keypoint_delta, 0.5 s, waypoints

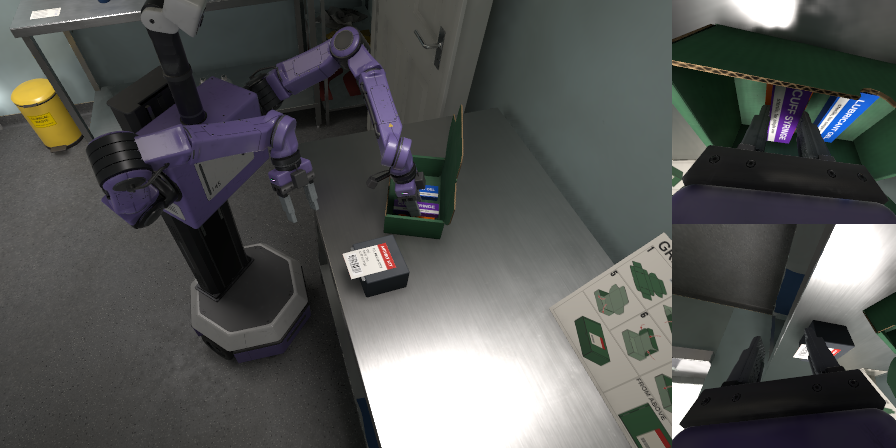R -101 839 682, 21 90 -37, 77 8 63, 57. L 202 954 787, 34 94 -6, 16 0 99, 39. Base. Camera 1891, -2 80 61, 100 2 0

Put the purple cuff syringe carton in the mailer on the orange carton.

R500500500 L490416498514497545494499455 B500500500
